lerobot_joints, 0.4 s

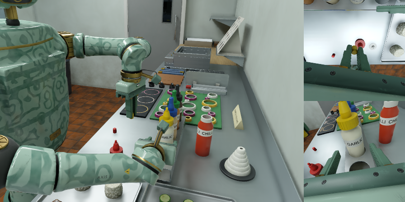R joints 81 30 -96 72 -31 51 -110, 551 -4 985, -1 95 -30, 100 0 -1, 72. L joints 95 24 -83 106 131 -119 -71, 426 60 1041, -1 -1 -100, -23 -97 1, 14. Torso joints 342. Base. Camera 666 -598 1387, -23 89 -39, 97 26 2
{"right_j1.pos": 80.5, "right_j2.pos": 29.8, "right_j3.pos": -95.7, "right_j4.pos": 71.6, "right_j5.pos": -30.7, "right_j6.pos": 51.3, "right_j7.pos": -110.1, "right_grip.pos": 65, "left_j1.pos": 94.8, "left_j2.pos": 23.8, "left_j3.pos": -82.7, "left_j4.pos": 105.8, "left_j5.pos": 131.1, "left_j6.pos": -118.8, "left_j7.pos": -71.0, "left_grip.pos": 13, "t1.pos": 342.2, "forward.pos": 0.0, "left.pos": 0.0, "turn_left.pos": 0.0}

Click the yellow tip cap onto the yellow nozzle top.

{"right_j1.pos": 80.5, "right_j2.pos": 29.8, "right_j3.pos": -95.7, "right_j4.pos": 71.6, "right_j5.pos": -30.7, "right_j6.pos": 51.4, "right_j7.pos": -110.1, "right_grip.pos": 65, "left_j1.pos": 103.6, "left_j2.pos": 18.0, "left_j3.pos": -84.3, "left_j4.pos": 85.9, "left_j5.pos": 138.1, "left_j6.pos": -121.3, "left_j7.pos": -66.1, "left_grip.pos": 6, "t1.pos": 342.2, "forward.pos": 0.0, "left.pos": 0.0, "turn_left.pos": 0.0}
